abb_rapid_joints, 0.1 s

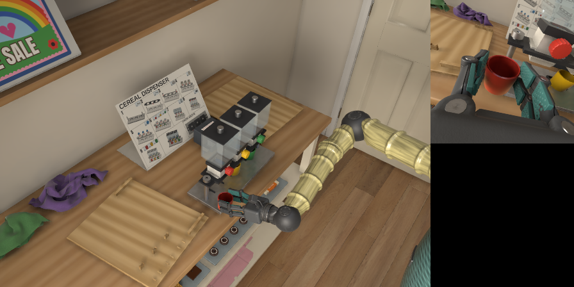R joints 74 33 80 118 -5 86 100, 782 -13 101, 96 -2 -28, -2 -100 -1, 54. Torso joints 692. Base. Camera 353 822 1229, 38 -64 -67, -84 -53 3
MoveAbsJ [74.4,33.3,80.0,117.8,-4.8,86.0,99.5], vmax, fine, tool0;
g_MoveTo 54.3;
Set_torso [691.7];
Set_base [0.0,0.0,0.0];

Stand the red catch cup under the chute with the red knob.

MoveAbsJ [73.5,38.1,78.2,121.3,-7.6,86.1,100.9], vmax, fine, tool0;
g_MoveTo 44.5;
Set_base [-0.2,0.0,0.0];
